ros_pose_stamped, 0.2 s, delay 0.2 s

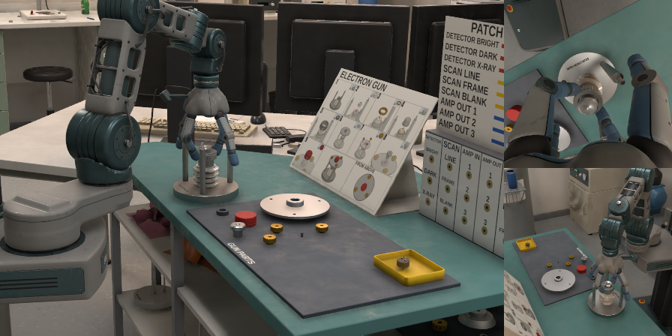R 411 389 107, 0 0 -100, 81 58 0, 45, tips 0 -32 156, 97 0 156, 0 32 157, -97 0 156. Base. Camera 217 -1446 625, 16 94 -29, 99 -16 2
pose: {position: {x: 0.4111, y: 0.3889, z: 0.1072}, orientation: {x: -0.457, y: -0.889, z: -0.001, w: 0.001}}
gripper: {position: 0.0450}
thumb: {thumb_x: 0.0000, thumb_y: -0.0320, thumb_z: 0.1564}
index: {index_x: 0.0967, index_y: 0.0000, index_z: 0.1559}
middle: {middle_x: 0.0000, middle_y: 0.0320, middle_z: 0.1569}
ring: {ring_x: -0.0972, ring_y: 0.0000, ring_z: 0.1557}
base: {forward: 0.0000, left: 0.0000, turn_left: 0.000}

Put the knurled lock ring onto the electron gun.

pose: {position: {x: 0.4105, y: 0.3886, z: 0.1062}, orientation: {x: -0.391, y: -0.920, z: -0.001, w: 0.001}}
gripper: {position: 0.0722}
thumb: {thumb_x: 0.0000, thumb_y: -0.0520, thumb_z: 0.1565}
index: {index_x: 0.1082, index_y: 0.0000, index_z: 0.1499}
middle: {middle_x: 0.0000, middle_y: 0.0515, middle_z: 0.1571}
ring: {ring_x: -0.1097, ring_y: 0.0000, ring_z: 0.1487}
